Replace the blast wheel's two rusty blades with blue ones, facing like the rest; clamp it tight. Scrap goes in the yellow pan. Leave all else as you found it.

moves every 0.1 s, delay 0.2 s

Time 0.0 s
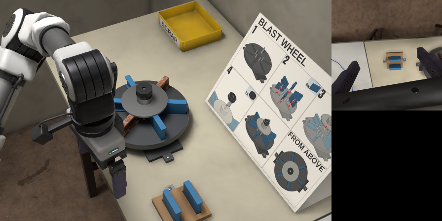C547 R471683378500600499442501582110e429662449

hold
B501501500
B502505499
B505511497
B508518495
B511523494
B513528493
B515532492
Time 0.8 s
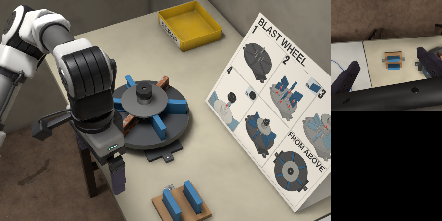C547 R470683381500600499443501582110e429662453

B516537491
B518540490
B519543490
B521544489
B521545489
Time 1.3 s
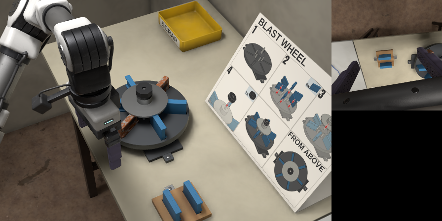C547 R468683395500600499445501584110e429662468

B521545488
B521545489
B521544489
B520543490
B518540490
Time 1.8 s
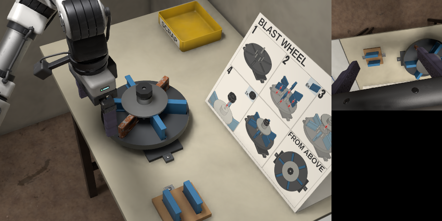C547 R465683417500600499449501586110e429662494

B516536491
B515532492
B513528493
B510523494
B507517496
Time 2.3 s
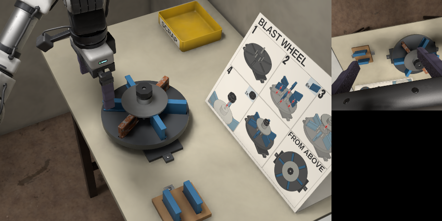C547 R464683432500600499451501587110e430662508

B505511497
hold
hold
hold
hold
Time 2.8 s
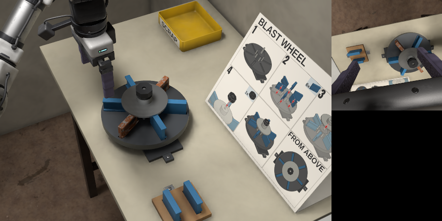C547 R464683439500600499453501588110e430662515

hold
R502504504500497500500
R505510509501494501460
R511519518501488501460
R515526526501483500460
